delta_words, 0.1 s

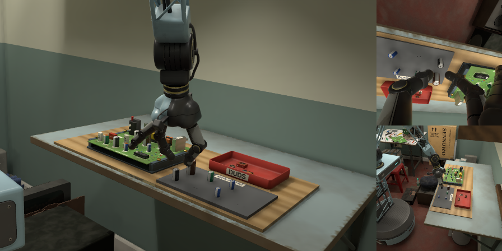R 3 328 928, 10 96 26, -88 -3 47, 26, tips 0 -26 176, 30 125 157, 0 24 178, -30 125 156. Base. Camera 1213, 2 26 97, 100 -8 0

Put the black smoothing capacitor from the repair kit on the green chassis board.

R left 3 down 4 near 1 tipaway 0 open 1t500500500i500500500m500500500r500500500 B500500500
